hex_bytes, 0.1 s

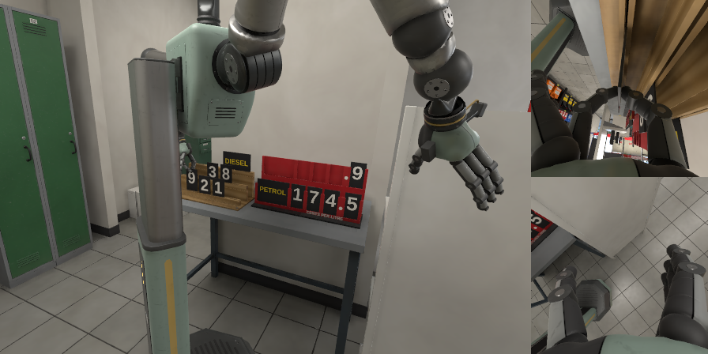R 376 146 531, 46 81 36, 50 10 -86, 126, tips 0 -75 145, 23 74 147, 0 74 147, -23 74 147. L -377 385 1406, 42 86 -29, 45 9 89, 0, tips 0 9 144, 23 -99 132, 0 -6 145, -23 -98 133. Base. Camera 529, 1 28 96, 100 -4 0

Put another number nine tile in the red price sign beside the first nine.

80080080080080080000080080080080080080080080080080080080077C85C7AC80A7EB7F6FFF80080080080081C81580080080080082081A800800800
